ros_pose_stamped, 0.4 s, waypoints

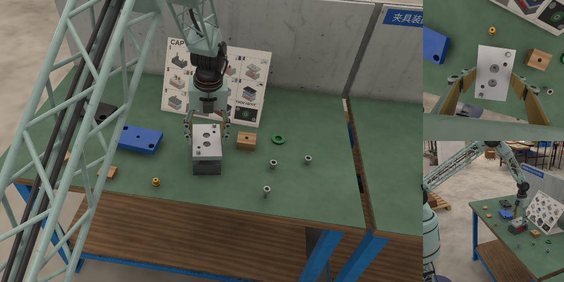R 840 -137 101, 0 1 -100, 19 -98 0, 99. Base. Camera 10 -265 943, 69 9 -71, 15 -99 2
pose: {position: {x: 0.8403, y: -0.1375, z: 0.1011}, orientation: {x: -0.996, y: -0.094, z: -0.002, w: 0.003}}
gripper: {position: 0.0993}
base: {forward: 0.0000, left: 0.0000, turn_left: 0.000}

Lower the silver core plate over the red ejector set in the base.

pose: {position: {x: 0.8397, y: -0.1373, z: 0.0937}, orientation: {x: -0.996, y: -0.094, z: 0.001, w: 0.000}}
gripper: {position: 0.0896}
